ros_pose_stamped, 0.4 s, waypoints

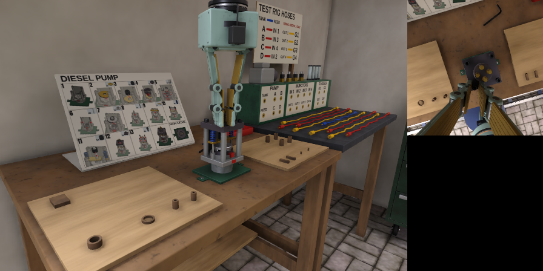R 574 -36 160, 0 0 -100, -39 -92 0, 18. Camera 141 435 283, 71 -65 -26, -68 -74 1
pose: {position: {x: 0.5740, y: -0.0364, z: 0.1604}, orientation: {x: 0.980, y: -0.199, z: -0.001, w: 0.001}}
gripper: {position: 0.0177}

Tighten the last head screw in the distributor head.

pose: {position: {x: 0.5735, y: -0.0349, z: 0.1579}, orientation: {x: 0.981, y: -0.195, z: 0.000, w: 0.000}}
gripper: {position: 0.0079}
